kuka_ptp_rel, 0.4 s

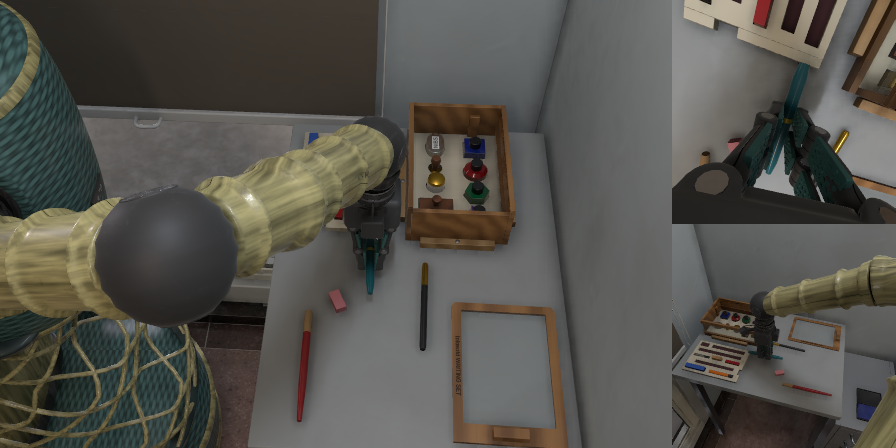R joints 132 26 45 118 -62 -56 -21, 623 -61 45, 0 0 -100, 100 -2 0, 13. Torso joints 481. Camera 591 -820 1074, -2 62 -78, 100 1 -1

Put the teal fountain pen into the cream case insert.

PTP_REL {A1 -2.15, A2 -8.05, A3 4.63, A4 -4.93, A5 3.25, A6 -0.19, A7 4.72}
GRIP(0.0)
